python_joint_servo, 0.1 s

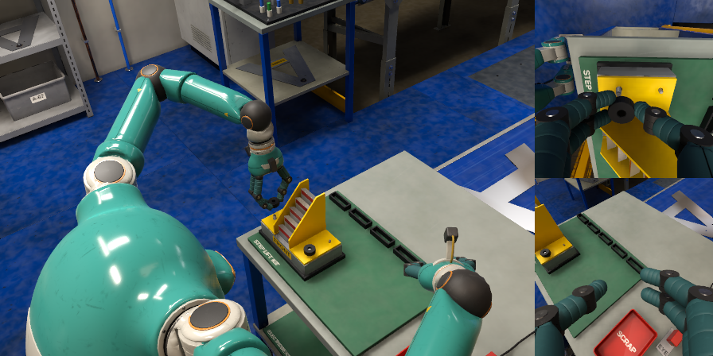R joints 105 115 -81 117 -44 45 -127, 470 -305 257, 49 59 -64, 77 -64 1, 34, tips 0 -26 145, 12 25 146, -12 26 146. L joints 104 75 -75 122 -76 77 68, 411 160 123, 1 -16 -99, 100 -3 1, 19, tips 0 18 145, 12 -16 146, -12 -19 146. Torso joints 444. Base. Camera -90 -722 1038, 37 67 -64, 84 -54 -8
right.servo_j([1.831, 2.013, -1.415, 2.046, -0.773, 0.788, -2.216])
right.gripper.move(0.034)
right.move_thumb(0.000, -0.026, 0.145)
right.move_index(0.012, 0.025, 0.146)
right.move_middle(-0.012, 0.026, 0.146)
left.servo_j([1.808, 1.310, -1.308, 2.127, -1.333, 1.346, 1.183])
left.gripper.move(0.019)
left.move_thumb(0.000, 0.018, 0.145)
left.move_index(0.012, -0.016, 0.146)
left.move_middle(-0.012, -0.019, 0.146)
torso.move(0.444)
base.move(0.000, 0.000, 0.000)

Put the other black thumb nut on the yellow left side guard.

right.servo_j([1.831, 2.012, -1.415, 2.046, -0.774, 0.788, -2.215])
right.move_thumb(0.000, -0.025, 0.145)
right.move_index(0.012, 0.025, 0.147)
left.servo_j([1.787, 1.300, -1.317, 2.151, -1.362, 1.319, 1.230])
left.gripper.move(0.004)
left.move_thumb(0.000, 0.007, 0.141)
left.move_index(0.012, -0.009, 0.143)
left.move_middle(-0.012, -0.011, 0.144)
